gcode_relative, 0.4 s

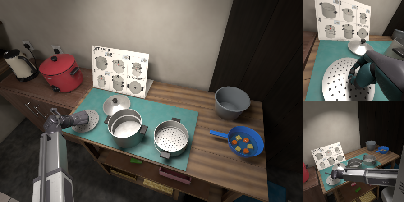R 468 640 50, 14 40 -91, 95 -32 1, 0, tips 15 36 121, 16 64 122, 6 33 79, -8 30 71, -16 30 62. Base. Camera 319 -100 889, 46 45 -77, 63 -77 -7

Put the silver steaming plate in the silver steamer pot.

G91 G1 X10.1 Y-33.8 Z69.9 A0.0 B0.0 C-4.1 S0.0
M100 (middle) 0.6 -0.9 -3.4
M100 (ring) 0.1 -0.9 -3.2
M100 (little) 0.4 1.0 -2.3
